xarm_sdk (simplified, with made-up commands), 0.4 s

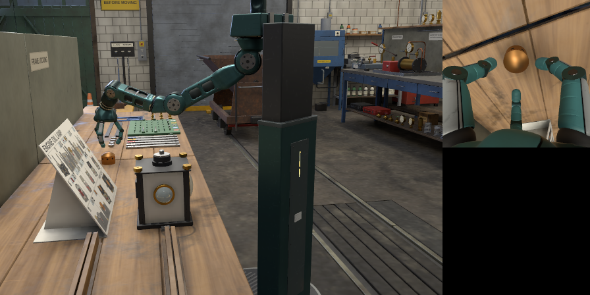R 588 351 96, 0 0 -100, -100 -9 0, 72, tips 0 -44 152, 38 22 153, -38 22 152. Base. Camera -1084 1362 517, 68 -70 -23, -72 -69 -1
arm.set_servo_cartesian([587.9, 351.3, 96.2, -180.0, 0.2, -84.8])
arm.set_gripper_position(413)
arm.move_thumb(0.0, -44.5, 152.3)
arm.move_index(38.1, 22.0, 152.6)
arm.move_middle(-38.2, 22.0, 152.4)
base.move(0.0, 0.0, 0.0)

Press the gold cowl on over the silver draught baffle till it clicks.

arm.set_servo_cartesian([588.0, 353.4, 52.6, -180.0, 0.2, -84.8])
arm.move_thumb(0.0, -44.6, 152.3)
arm.move_index(38.8, 22.7, 152.3)
arm.move_middle(-38.4, 21.9, 152.3)
